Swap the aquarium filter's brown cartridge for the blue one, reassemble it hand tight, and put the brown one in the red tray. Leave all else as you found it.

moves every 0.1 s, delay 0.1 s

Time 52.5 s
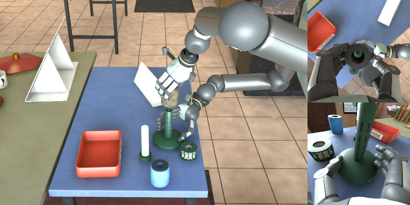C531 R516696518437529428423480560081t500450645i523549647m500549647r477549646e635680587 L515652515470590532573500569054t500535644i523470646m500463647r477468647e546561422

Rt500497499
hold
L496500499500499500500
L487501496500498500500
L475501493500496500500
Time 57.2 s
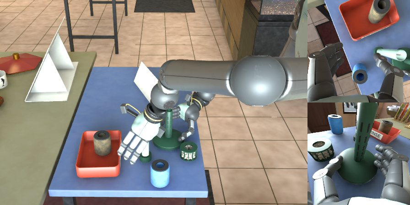C531 R516696518437529428423480560081t500450645i523549647m500549647r477549646e635680587 L489676465462591517541501591077t500548645i523453646m500453646r477453647e550579397

L543502491
L534501495500499499500
Rt500497500 L522501497500499499500
L512501498
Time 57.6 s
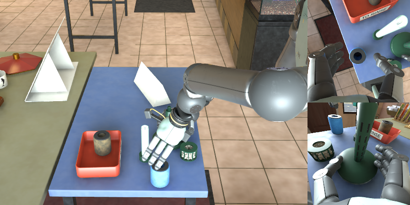C531 R516696518437529428423480560081t500450645i523549647m500549647r477549646e634680587 L506677461463591516539500592077t500548645i523453646m500453646r477453647e557580387

L505500499
hold
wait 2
Rr500499501
L500500501
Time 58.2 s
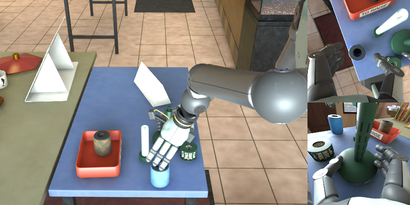C531 R516696518437529428423480560081t500450645i523549647m500549647r477549646e634680587 L508677461463592516539500592077t500548645i523453646m500453646r477453647e558581386

L500500502
hold
Rr500498500
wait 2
Rt500498500 L499506498
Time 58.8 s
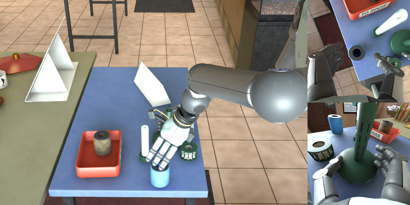C531 R516696518437529428423480560081t500450645i523549647m500549647r477549647e634680587 L507677461463592516539500592077t500548645i523453646m500453646r477453647e558581386

L498513496
L498518496
L499521498500499500500t500498500i500502500m500502500r500502500
L500523500t500499500i500501500m500501500r500500499
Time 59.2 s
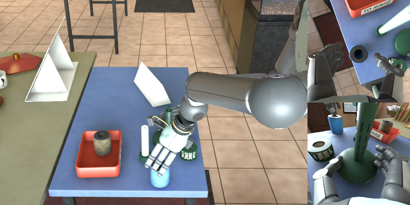C531 R516696518437529428423480560081t500450645i523549647m500549647r477549647e634680587 L507683459463592516539500592077t500548645i523453646m500453646r477453647e557583386

Rr500498500 L501522501t500493500i500504500m500504500r500503500
L501517500t500499500i500502500m500502500r500501500
L501511500t500497500i500505500m500505500r500504500
L501506501t500495500i500507500m500507500r500507500
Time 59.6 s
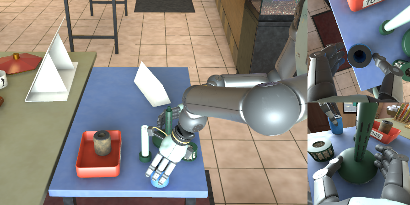C531 R516696518437529428423480560081t500450645i523549647m500549647r477549647e634680587 L507692459464592515538500592071t500545645i523456646m500456646r477455646e555588387

L500501502t500491500i500510500m500510500r500510500
L500499502t500489500i500511500m500511500r500512500
Lt500488500i500512500m500512500r500512500
Lt500497500i500501500m500502500r500501500
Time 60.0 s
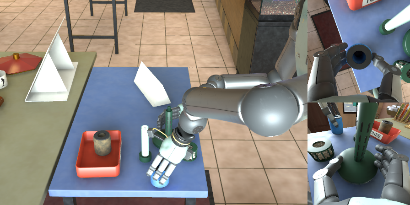C531 R516696518437529428423480560081t500450645i523549647m500549647r477549647e634680587 L507693460463592516538500592056t500537645i523468646m500464647r477468646e555589387

Lt500488498i500503499m500507499r500503499
Rt500497500 L501498501t500478494i500506498m500513497r500507498
L501491501t500475493i500509498m500516497r500510498
L501481503500501500500t500474492i500512498m500521496r500514497
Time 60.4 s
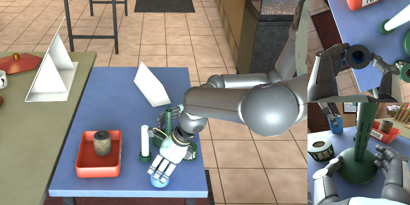C531 R516696518437529428423480560081t500450645i523549647m500549647r477549646e634680587 L507692460463592515538500592054t500535645i523470646m500463647r477468646e555589387

L502470512500503500500
L504464522500505499500
L505461532499507500500
L506464538499508500500
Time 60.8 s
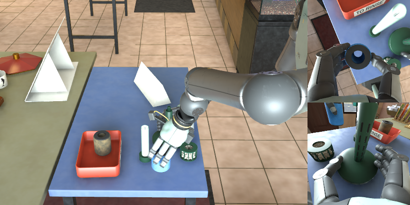C531 R516696518437529428423480560081t500450645i523549647m500549647r477549646e634680587 L508679467464592518543499590053t500534644i523471646m500464647r477469646e555583389

L506466542500509500500
L507470543500509500500
L507470545500510500500e489479532
L507472545500510500500e491479533
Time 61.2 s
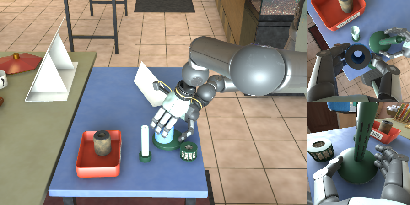C531 R516696518437529428423480560081t500450645i523549647m500549647r477549646e634680587 L511665485467592522555500583053t500534644i523471646m500464647r477469646e550575400

L507473546500510500500
L507474546500510500500
L507478544500510500500
L506485539501509500500
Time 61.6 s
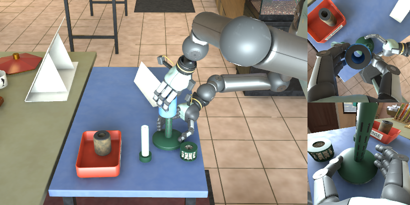C531 R516696518437529428423480560081t500450645i523549647m500549647r477549646e634680587 L514652507471592527569500573053t500534644i523471646m500464647r477469646e546565418

L504497526501506500500
L502506512
L501506503500501500500
hold
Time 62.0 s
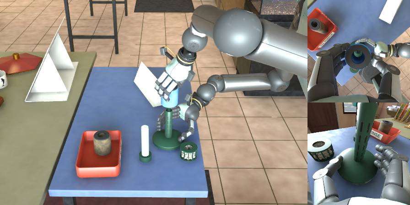C531 R516696518437529428423480560081t500450645i523549647m500549647r477549646e634680587 L515653515473592529573500569053t500534644i523471646m500464647r477469646e544566424

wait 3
L500500499
Rr500497501
hold
hold
L501505500
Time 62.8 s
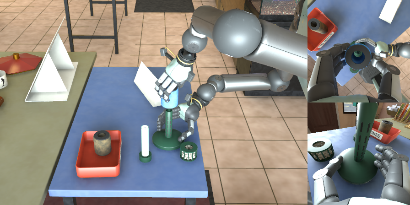C531 R516696518437529428423480560081t500450645i523549647m500549647r477549647e635680587 L515653515473592529573500569053t500534644i523471646m500464647r477469646e544566423

L501511500499500501500
Rr500497500 L500514500
L500515500
L500518499
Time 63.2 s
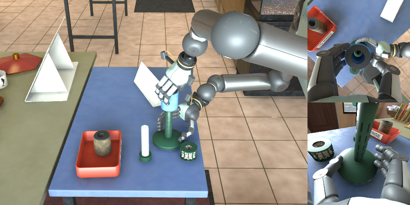C531 R516696518437529428423480560081t500450645i523549647m500549647r477549647e635680587 L515657515472592528573501569053t500534644i523471646m500464647r477469646e543568425

L500521499
L501527499e495512504
L501534499
L500536499
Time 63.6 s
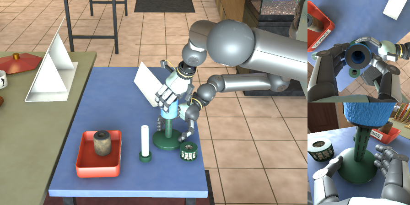C531 R516696518436529429423480560081t500450645i523549647m500549647r477549647e635680587 L515666515472592528573501569053t500534644i523471646m500464647r477469646e541572426

Rr500498500 L500536499
L500533499
L500531499
L500524499
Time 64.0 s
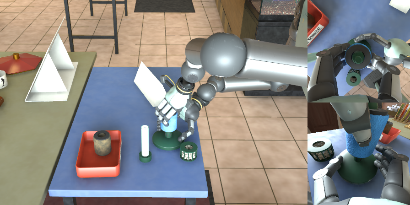C531 R516696518437529428423480560081t500450645i523549647m500549647r477549647e634680587 L515682515472592528573501569053t500534644i523471646m500464647r477469646e538583428

L500516499
L500512499
L500510499
L500508499
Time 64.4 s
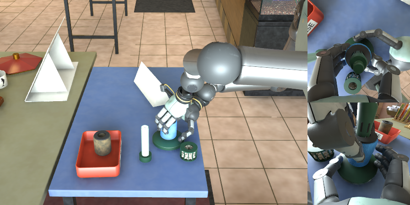C531 R516696518437529428423480560081t500450645i523549647m500549647r477549647e634680587 L515687515472592528573501569053t500535644i523471646m500464647r477469646e538585429

Lt500480495i500508498m500516497r500509498
Rt500497499r500497500 L500505499t500493499i500503500m500505500r500503500
L500502499t500501500i500499500m500499500r500499500
L501501499
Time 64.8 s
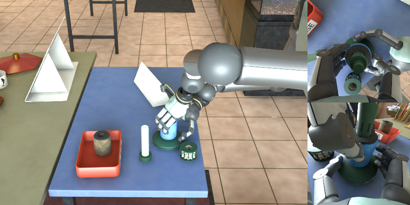C531 R516696518437529428423480560081t500450645i523549647m500549647r477549647e634680587 L515687515472592528573501569054t500535644i523471646m500464647r477469646e538586429

L501501499i500499500m500499500r500499500
Rt500497500 Lt500501500i500499500m500499500r500499500
Lt500502500i500497500m500497500r500497500
Lt500506500i500491500m500494500r500492500
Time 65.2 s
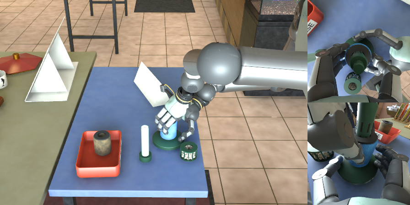C531 R516696518436529429423480560081t500450644i523549647m500549647r477549646e634680587 L515687515472592528573501569058t500537644i523469646m500462647r477467646e538586429

Lt500507500i500489500m500495500
Lt500504501i500492501m500498500r500495501
Rt500498501 L500498500t500501501i500497501m500501500
L500492500t500503500i500496500m500498500r500496500
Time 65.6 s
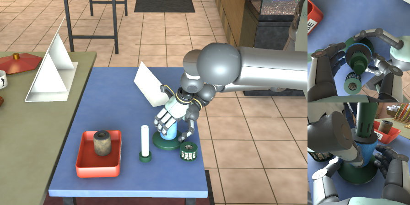C531 R516696518437529428423480560082t500450644i523549647m500549647r477549646e635680587 L515688515472592528573501569068t500543645i523460646m500457647r477460646e538586429

L500483500t500506500i500494500m500494500r500493500
L501471499m500495500
L503465497500499500500m500497500r500496500
L512480484500496500500
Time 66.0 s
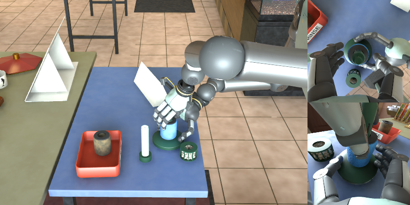C531 R516696518437529428423480560081t500450645i523549647m500549647r477549646e635680587 L516677514472592528572501569077t500548645i523454647m500453647r477454647e539579426

L521499472500493499500e506493480
L525513466500492499500e504504479
Rr500497501 L526520466500492499500e503510479
L523523469500492499500
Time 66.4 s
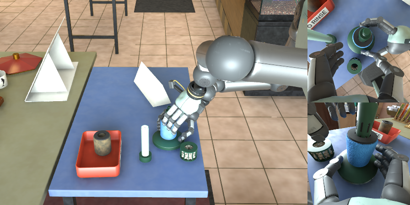C531 R516696518437529428423480560081t500450645i523549647m500549647r477549646e635680587 L524679502470592525565501576078t500548645i523454647m500453647r477453647e541578419

L519520475500493499500
L514514483
L508508490500498500500
L504504495
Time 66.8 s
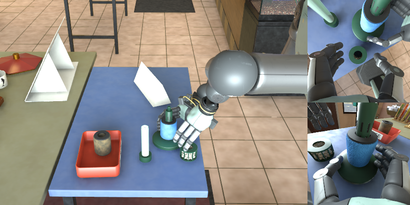C531 R516696518437529428423480560081t500450645i523549647m500549647r477549647e635680587 L532687492469592523559500581078t500548645i523454647m500453647r477453647e542584412

hold
hold
Rt500497499r500497500
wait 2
L500507500
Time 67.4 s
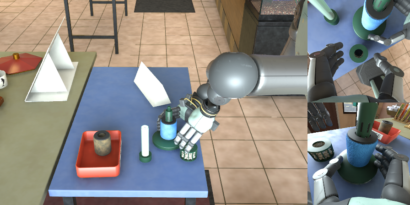C531 R516696518436529428423480560081t500450645i523549647m500549647r477549647e635680587 L532687492469592523558500581078t500548645i523454647m500453647r477453647e542584412

Rt500497500 L500516500t500498500i500502500m500502500r500502500
L500522500t500499500i500501500m500500499r500501500
L500524499t500495500i500502500m500502500r500502500
L500520499t500499500
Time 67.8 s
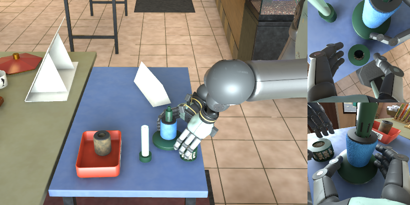C531 R516696518436529429423480560082t500450644i523549647m500549647r477549647e635680587 L532694492469592523558500581076t500547645i523454647m500454646r477454647e541588413

L501514500t500496500i500505500m500505500r500505500
L501507501t500494500i500508500m500508500r500508500
Rt500498501 L502503502t500491500i500510500m500510500r500510500
Lt500489500i500511500m500511500r500511500
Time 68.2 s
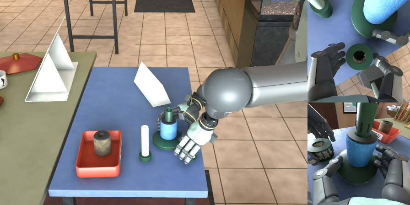C531 R516696518437529429423480560082t500450644i523549647m500549647r477548647e635680587 L532700492469592523558500581066t500543645i523460647m500459646r477460647e541593413

Lt500488500i500511500m500511500r500511500
Lt500498500i500500499m500501500r500500499
Lt500494498i500499499m500503499r500499499
L500498500t500489497i500500499m500506498r500501499
